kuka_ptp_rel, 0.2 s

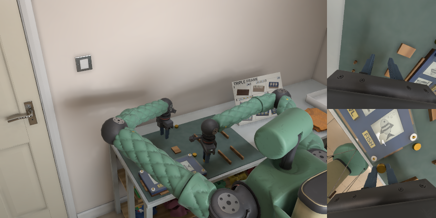R joints 93 34 -93 131 -90 87 -157, 530 -14 103, 1 0 -100, 96 -29 1, 25. L joints 105 28 -114 91 103 -74 -23, 842 71 81, -1 0 -100, -99 -14 1, 38. Torso joints 495. Base. Camera -443 774 1188, 75 -40 -53, -47 -88 1

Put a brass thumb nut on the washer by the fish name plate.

R: PTP_REL {A1 0.06, A2 -1.07, A3 0.18, A4 0.63, A5 0.51, A6 -0.05, A7 -4.48}
R: GRIP(15.5)
L: PTP_REL {A1 -1.33, A2 -4.64, A3 0.88, A4 -6.30, A5 1.05, A6 -0.55, A7 0.27}
SET_torso({t1 -1.3})
SET_base({forward 0.0, left -0.1, turn_left -0.05})
